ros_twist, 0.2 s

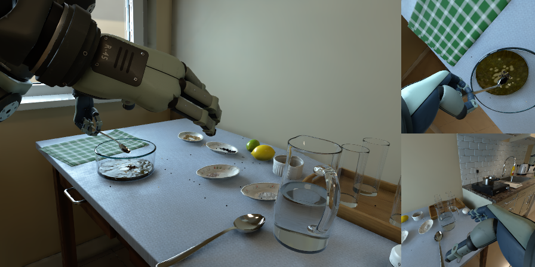R 531 -95 317, 13 78 -61, 99 -16 0, 81, tips 13 -10 103, 18 89 104, 3 90 105, -11 90 102. L 238 404 122, 65 -53 -55, 56 -16 82, 0, tips 15 -32 90, 16 -42 91, 5 -38 52, -9 -36 47. Camera 584 -422 386, -5 96 -28, 100 6 4

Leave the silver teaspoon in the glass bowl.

right_twist: {linear: {x: 0.000, y: 0.000, z: 0.000}, angular: {x: 0.00, y: 0.00, z: 0.00}}
right_gripper: {position: 0.081}
right_thumb: {thumb_x: 0.000, thumb_y: 0.000, thumb_z: 0.000}
right_index: {index_x: 0.000, index_y: 0.000, index_z: 0.000}
right_middle: {middle_x: 0.000, middle_y: 0.000, middle_z: 0.000}
right_ring: {ring_x: 0.000, ring_y: 0.000, ring_z: 0.000}
left_twist: {linear: {x: 0.034, y: 0.016, z: 0.005}, angular: {x: 0.14, y: 0.60, z: -0.31}}
left_gripper: {position: 0.000}
left_thumb: {thumb_x: 0.000, thumb_y: 0.000, thumb_z: 0.000}
left_index: {index_x: 0.000, index_y: 0.000, index_z: 0.000}
left_middle: {middle_x: 0.000, middle_y: 0.000, middle_z: 0.000}
left_ring: {ring_x: 0.000, ring_y: 0.000, ring_z: 0.000}
